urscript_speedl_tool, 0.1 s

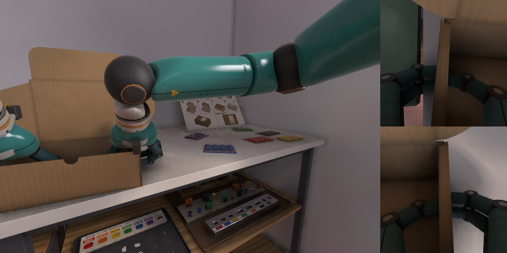R -137 159 386, -21 79 58, 93 -3 37, 6, tips 0 -11 127, 12 13 129, -12 12 129. L -337 161 314, -26 79 56, 92 3 39, 4, tips 0 10 127, 12 -12 130, -12 -12 130. Base. Camera 956, 0 18 98, 100 0 0

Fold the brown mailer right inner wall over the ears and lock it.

speedl(in_tool([-0.005, -0.001, 0.006, 0.00, 0.00, 0.00]), a=5) # right
rq_move(249) # right
set_thumb([0.000, -0.013, -0.007]) # right
set_index([0.000, 0.000, 0.000]) # right
set_middle([0.000, 0.000, 0.000]) # right
speedl(in_tool([0.000, 0.000, 0.000, 0.00, 0.00, 0.00]), a=5) # left
rq_move(255) # left
set_thumb([0.000, 0.000, 0.000]) # left
set_index([0.000, 0.000, 0.000]) # left
set_middle([0.000, 0.000, 0.000]) # left
set_base([0.000, 0.000, 0.00])
